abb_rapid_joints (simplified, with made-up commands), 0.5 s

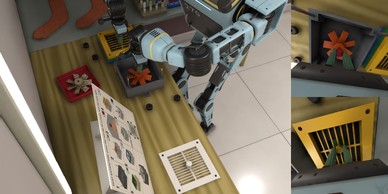R joints 95 69 -90 130 72 -81 82, 362 -297 55, 0 -1 -100, -32 -95 1, 22. L joints 114 2 -103 90 89 -77 70, 431 -65 85, 0 -1 -100, -32 -95 1, 22. Torso joints 422. Base. Camera 1068 720 1240, -39 -44 -81, -76 65 0
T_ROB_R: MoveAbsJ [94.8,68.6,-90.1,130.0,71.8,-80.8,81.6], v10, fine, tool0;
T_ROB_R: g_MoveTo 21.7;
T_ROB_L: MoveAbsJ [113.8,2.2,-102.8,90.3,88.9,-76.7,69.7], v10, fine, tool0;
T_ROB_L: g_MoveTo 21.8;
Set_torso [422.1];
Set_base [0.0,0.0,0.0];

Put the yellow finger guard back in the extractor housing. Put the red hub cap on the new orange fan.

T_ROB_R: g_MoveTo 0.2;
T_ROB_L: MoveAbsJ [112.1,2.1,-103.9,89.8,87.2,-75.6,69.8], v40, fine, tool0;
T_ROB_L: g_MoveTo 1.0;
Set_base [-0.1,0.2,0.0];
